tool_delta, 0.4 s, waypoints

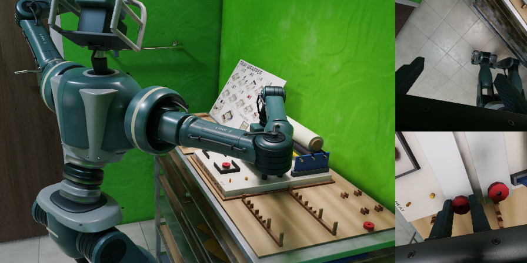R 228 538 1107, 0 100 0, 98 0 21, 25. L -364 313 1630, 0 100 0, 75 0 -66, 110. Base. Camera 640, 1 37 93, 100 -3 0

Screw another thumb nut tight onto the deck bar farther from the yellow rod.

R500500503500500511491 L500500500 B500500500
